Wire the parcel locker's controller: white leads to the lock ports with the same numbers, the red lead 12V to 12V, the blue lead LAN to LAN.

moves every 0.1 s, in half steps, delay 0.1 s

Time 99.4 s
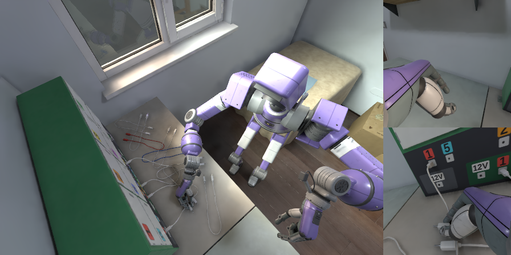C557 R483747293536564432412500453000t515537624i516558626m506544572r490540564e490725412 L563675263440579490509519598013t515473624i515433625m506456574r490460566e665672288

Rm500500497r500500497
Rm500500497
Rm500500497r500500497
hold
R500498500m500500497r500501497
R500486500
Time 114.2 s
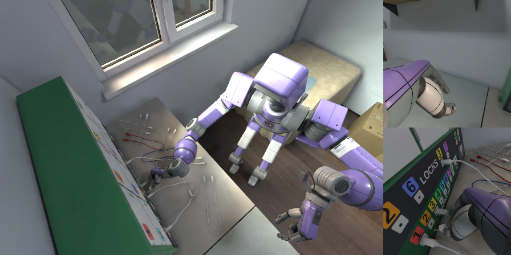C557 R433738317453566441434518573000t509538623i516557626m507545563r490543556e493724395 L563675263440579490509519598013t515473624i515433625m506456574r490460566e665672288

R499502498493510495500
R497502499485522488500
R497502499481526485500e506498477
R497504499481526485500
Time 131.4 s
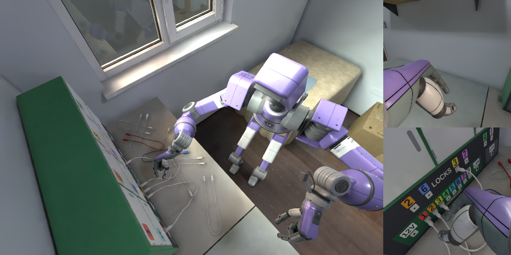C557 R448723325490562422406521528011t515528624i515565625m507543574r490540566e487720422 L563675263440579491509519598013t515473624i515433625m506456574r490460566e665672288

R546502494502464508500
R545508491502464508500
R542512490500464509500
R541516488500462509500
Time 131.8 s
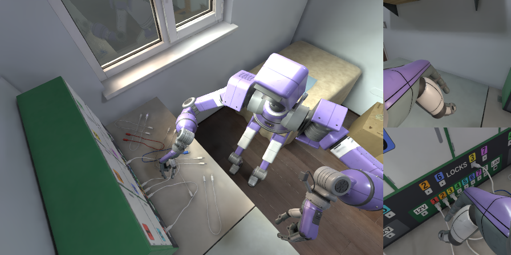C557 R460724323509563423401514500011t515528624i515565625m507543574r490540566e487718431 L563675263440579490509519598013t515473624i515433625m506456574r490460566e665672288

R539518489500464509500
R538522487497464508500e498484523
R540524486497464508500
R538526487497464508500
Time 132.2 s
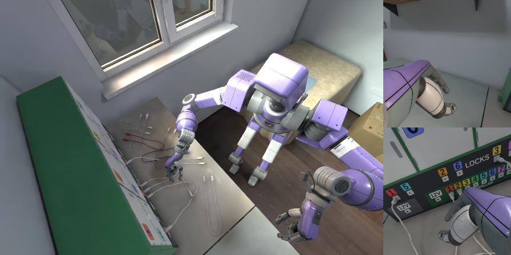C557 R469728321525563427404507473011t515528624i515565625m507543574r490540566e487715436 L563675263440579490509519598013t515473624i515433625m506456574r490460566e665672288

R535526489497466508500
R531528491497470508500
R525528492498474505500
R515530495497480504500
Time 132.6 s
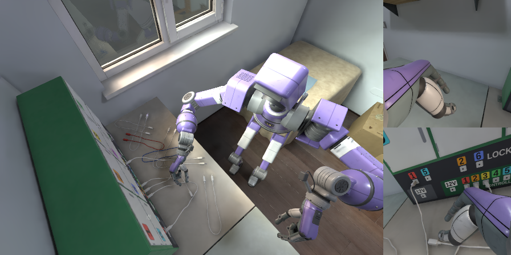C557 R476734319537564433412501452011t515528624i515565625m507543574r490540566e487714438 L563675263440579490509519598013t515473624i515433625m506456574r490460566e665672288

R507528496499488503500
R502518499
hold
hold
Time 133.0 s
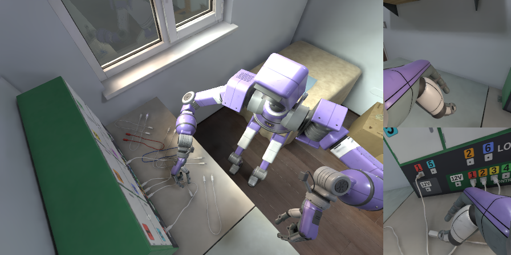C557 R477738318540564435415500448011t515528624i515565625m507543574r490540566e487714438 L563675263440579490509519598013t515473624i515433625m506456574r490460566e665672288

hold
R508506489500502500500
R516512478500504500500
R523520466500508500500
R524526463500508500500
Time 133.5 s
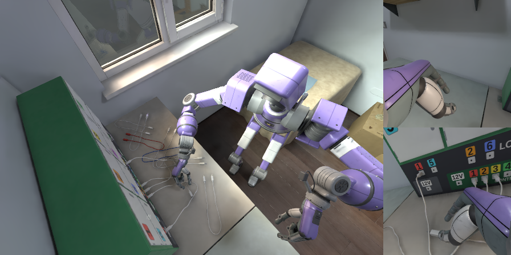C557 R479739316539564434414500449011t515528624i515565625m507543574r490540566e488717435 L563675263440579490509519598013t515473624i515433625m506456574r490460566e665672288

R519528470500506500500
R512528483
R505524493
R502518499
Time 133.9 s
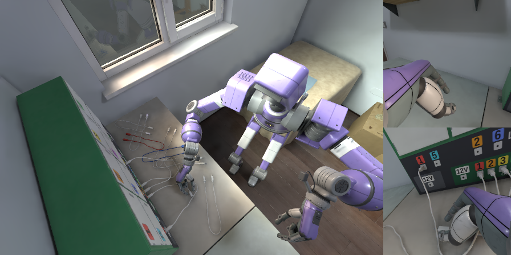C557 R483745310537564433412500452011t515528624i515565625m507543574r490540566e493726429 L563675263440579490509519598013t515473624i515433625m506456574r490460566e665672288

R500512500
hold
hold
hold
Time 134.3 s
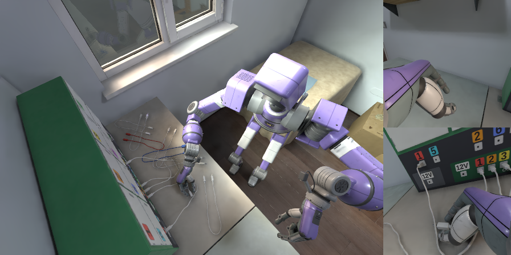C557 R483747310537564433412500453011t515528624i515565625m507543574r490540566e494726429 L563675263440579490509519598013t515473624i515433625m506456574r490460566e665672288

Rt500504500i501495500
hold
Rt500504500i501495500
Rt500504500i501495500
Ri500495500
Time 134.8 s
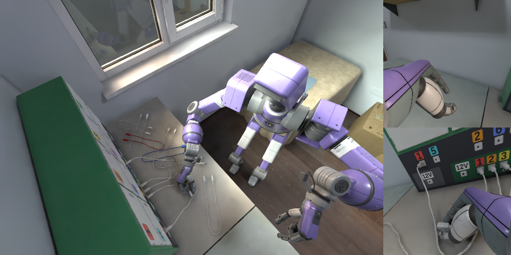C557 R483747310537564433412500453004t515532624i516560626m507543574r490540566e494726429 L563675263440579490509519598013t515473624i515433625m506456574r490460566e665672288

Rt500503500i500495500
Rt500504499i500494498
Rt501517494i503482492m500500498r500500498
Rt503529487i506472485m500500497r500500497
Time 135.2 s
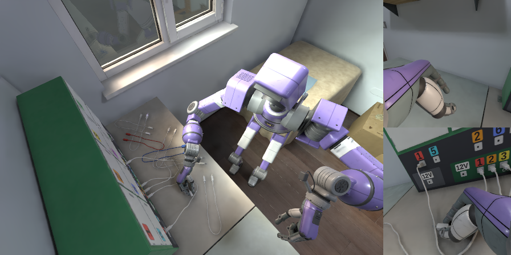C557 R483747310537564433412500453002t515533624i516557626m507543574r490540566e494726429 L563675263440579490509519598013t515473624i515433625m506456574r490460566e665672288

Rt504532485i506470484m500500497
Rt504532485i506470484m500500497r500500497
Rm500500497r500500497
Rm500500497
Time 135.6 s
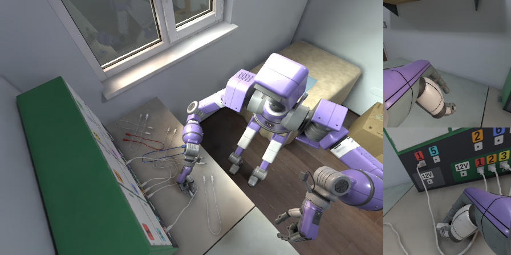C557 R483747310537564433412500453000t515535624i516556625m507544570r490540562e494726429 L563675263440579490509519598013t515473624i515433625m506456574r490460566e665672288

Rm500500497r500500497
hold
R498494505i506469483m500500497r500501497
R492486515500502500500
R487480522501508497500m500500497r500501498
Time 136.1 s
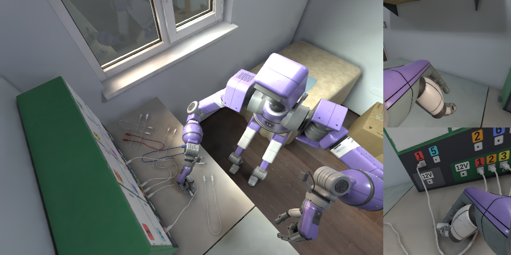C557 R483747310537564433412500453000t515535624i516556625m507544566r490540558e494726429 L563675263440579490509519598013t515473624i515433625m506456574r490460566e665672288

R481474525503516492500
R479470524505522488500
R475470522507528487500m500501499r500501499e496496500
R475470517506532486500e498500492
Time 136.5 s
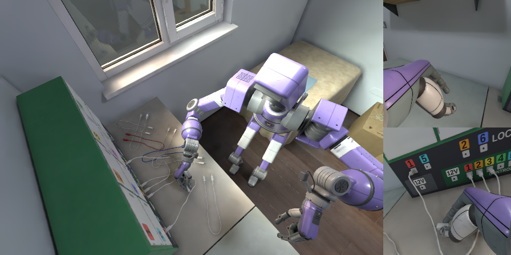C557 R479742315533564430408505462000t515535624i516556625m507544564r490541557e493724432 L563675263440579490509519598013t515473624i515433625m506456574r490460566e665672288

R473470514505534484500e500504482
R474470511503534485500e499506476
R472470507503534485500
R471470506503534483500
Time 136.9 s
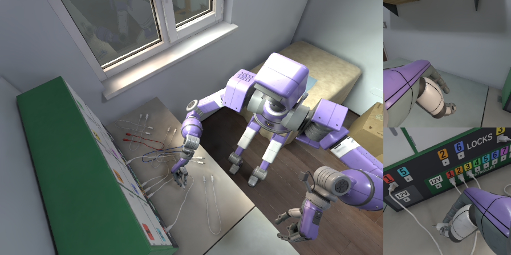C557 R473735318522563426403517485000t515535624i516556625m507545563r490542556e493725429 L563675263440579490509519598013t515473624i515433625m506456574r490460566e665672288

R471470504501534484500
R470472502501534484500
R470472502501534484500
R469472500499534485500
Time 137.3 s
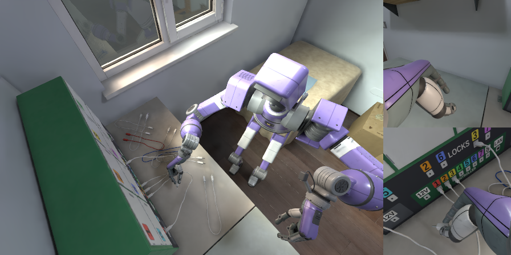C557 R466728319509562422406531513000t515535624i516556625m507545563r490542556e492726419 L563675263440579490509519598013t515473624i515433625m506456574r490460566e665672288

R469472500496534484500
R469472500496534484500
R469474500496534484500
R469476500495534485500e493488459
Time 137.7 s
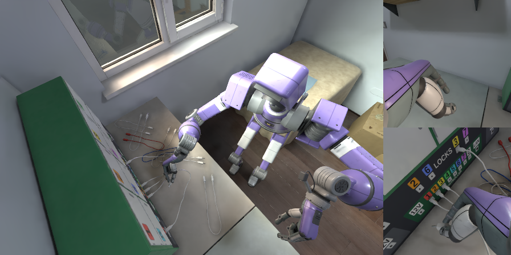C557 R458722319497560420416542534000t515535624i516556625m507545563r490542556e491726409 L563675263440579490509519598013t515473624i515433625m506456574r490460566e665672288

R466476499493534486500
R464482496494534488500
R463492490491534487500
R465500484491534487500
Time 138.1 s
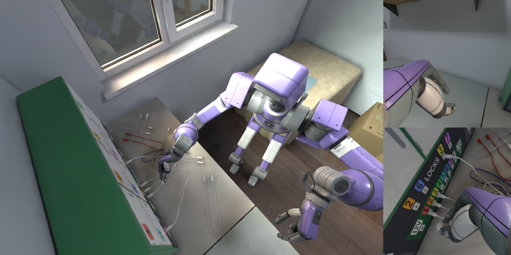C557 R451718319485557419430551549000t515535624i516556625m507545563r490542556e490724403 L563675263440579490509519598013t515473624i515433625m506456574r490460566e665672288

R466506481490534489500
R469508478490532489500
R471510479491528491500
R474510480493522495500
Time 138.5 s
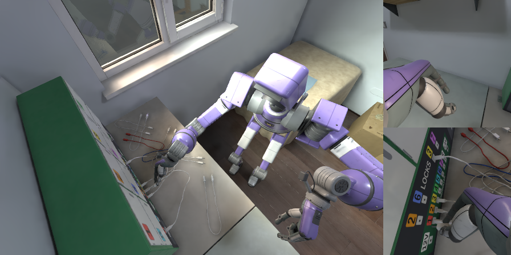C557 R443719314469553421450562561000t515536624i516556625m507545563r490542556e493722391 L563675263440579490509519598013t515473624i515433625m506456574r490460566e665672288

R477510480495514496500
R484506486496508497500
R492502493
Rt506531485r500501500
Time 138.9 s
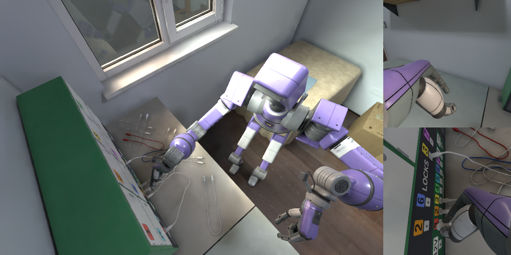C557 R438721311463551423458565563000t514536624i516556625m507545563r490542556e493721387 L563675263440579490509519598013t515473624i515433625m506456574r490460566e665672288

hold
hold
hold
hold
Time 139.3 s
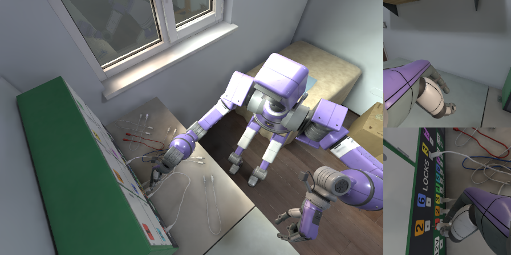C557 R438721311463551423458565563000t515536624i516556625m507545563r490543556e493721388 L563675263440579490509519598013t515473624i515433625m506456574r490460566e665672288

R495498498502498499500
R491496496
R490496494502498499500
R493498495
R495500496
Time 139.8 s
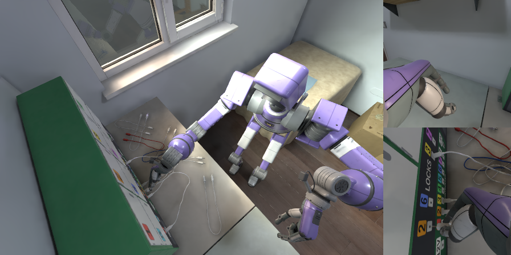C557 R437720310464552423458564564000t515536624i516556625m507545563r490543556e493720386 L563675263440579490509519598013t515473624i515433625m506456574r490460566e665672288

R496504497
R495504496
R495504496
R495500496
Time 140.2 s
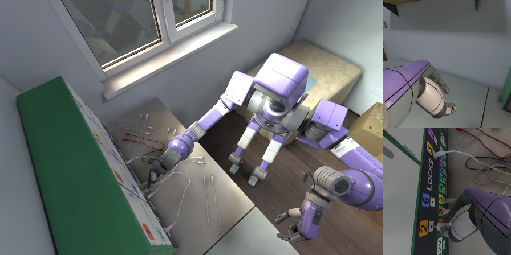C557 R436721309464553423458564564000t515536624i516556625m507545563r490543556e493719386 L563675263440579490509519598013t515473624i515433625m506456574r490460566e665672288

R496498497e495494503
hold
R497500499
hold
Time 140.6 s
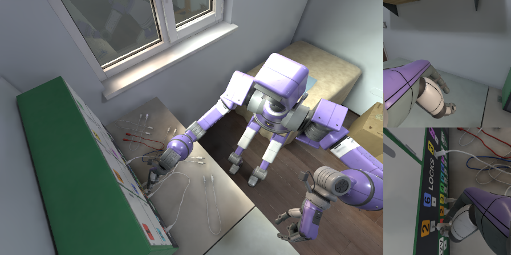C557 R435721309464552423458565563000t515536624i516556625m507545563r490543556e492719386 L563675263440579490509519598013t515473624i515433625m506456574r490460566e665672288

hold
R498500496
R496500493
R495498491
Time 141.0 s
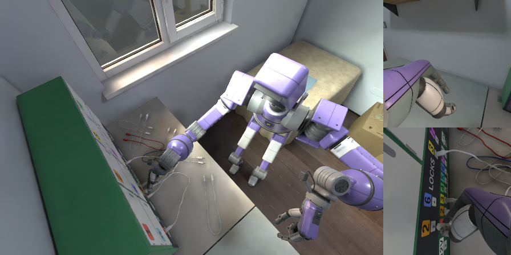C557 R435721309464553423458565564000t515536624i516556625m507545563r490543556e492719386 L563675263440579490509519598013t515473624i515433625m506456574r490460566e665672288

R493498490
R492498488
R495500489
R495498489
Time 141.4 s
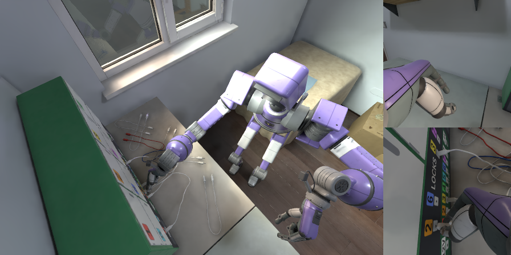C557 R434721308464553423458564564000t515536623i516557625m507545563r490543556e492718385 L563675263440579490509519598013t515473624i515433625m506456574r490460566e665672288

R491498487
R491498487
R490500485
Rt508529486i507469483
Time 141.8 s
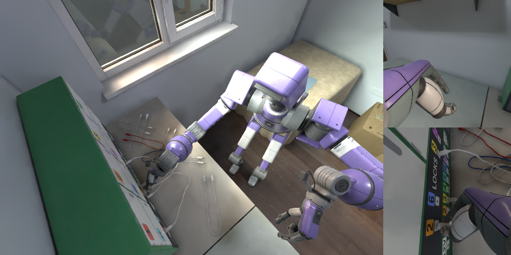C557 R434720307464553423458564564000t514536623i516557625m507545563r490543556e492717384 L563675264440579490509519598013t515473624i515433625m506456574r490460566e665672288

Rt505529486i507468483
hold
hold
hold
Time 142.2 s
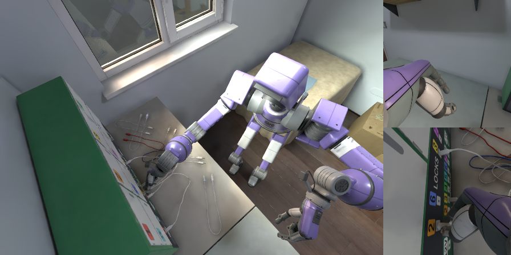C557 R433721307464553423458564564000t514537623i516557625m507545563r490543556e492717383 L563675263440579490509519598013t515473624i515433625m506456574r490460566e665672288

R497500495t502515494i503483493
R498502501t501500500i500499500
Rt500499500i500501500
Rt500499500i500502500
Rt500499500i500502500
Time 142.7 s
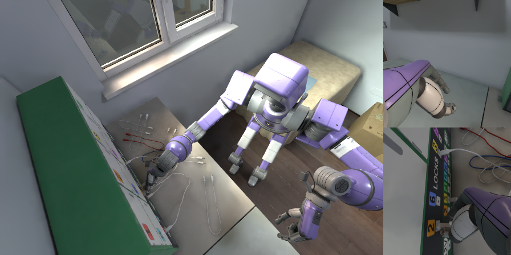C557 R433721307464553423458564564002t514534624i516558626m507545563r490543556e492717384 L563675263440579490509519598013t515473624i515433625m506456574r490460566e665672288

Rt500498500i499502500
Rt501494500i499506499m500500502r500498504
Rt501493501i499506500m500499507r500499505
Rt501496501m499500505r500499505
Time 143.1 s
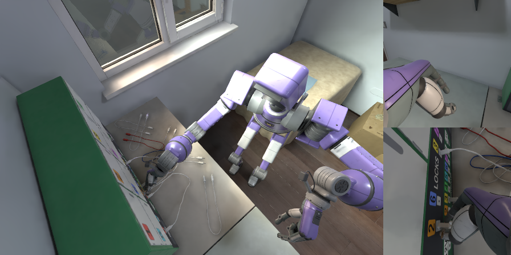C557 R433721307464552423457564563010t515529624i515564625m507544566r490542559e492717384 L563675263440579490509519598013t515473624i515433625m506456574r490460566e665672288

Rm499500503r500499505
R501500502m500498504r500499505
R505494511501500502500m500498504r500499504
R512486523m500499504
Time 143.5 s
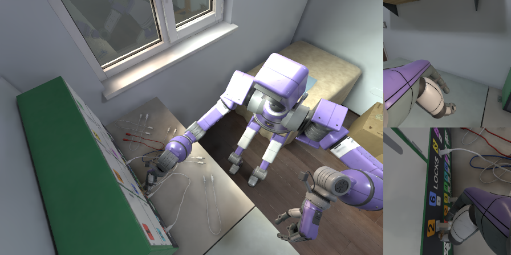C557 R433720307464552423457564564012t515528625i515566626m507542571r490541565e492717385 L563675263440579490509519598013t515473624i515433625m506456574r490460566e665672288

R520480539504504503500
R528480555506508504500
R537488569510512506500m500501501e497518542
R540500583513516509500m500501501
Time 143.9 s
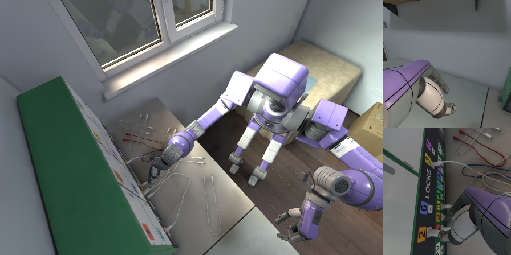C557 R439717319458554427459560568012t515528625i515566626m506542573r490540566e491720391 L563675263440579491509519598013t515473624i515433625m506456574r490460566e665672288

R525508584514516511500m500501501
R505510580513516509500e482498565
R482508583515516508500e458466584
R461506587517518507500e455452583
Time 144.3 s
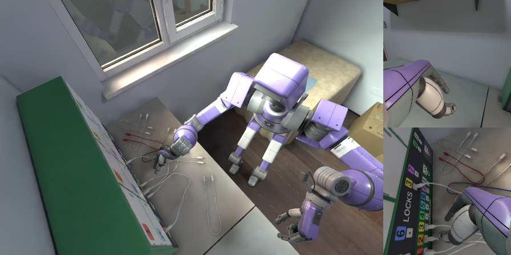C557 R440718336446557438463550578012t515528625i515566626m506543574r490540566e487720405 L563675263440579491509519598013t515473624i515433625m506456574r490460566e665672288

R448504587519518506500e468458570
R441500582517518507500e482470552
R440500580517518507500e489478544
R440500580519518506500e490478539
